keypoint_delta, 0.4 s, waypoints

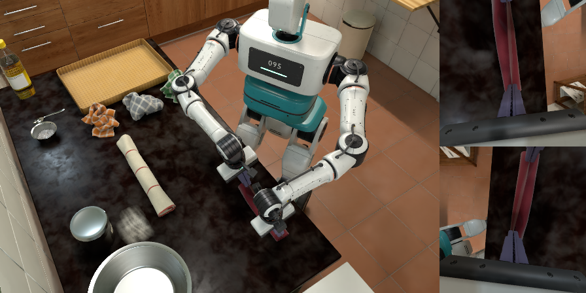R 95 1082 745, 26 95 17, -81 31 -49, 2. L 196 1106 565, 26 95 16, 81 -30 50, 2. Base. Camera 1897, 0 77 64, 100 0 0

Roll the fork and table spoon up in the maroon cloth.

R498501499 L498501499499501498506499502 B500500500
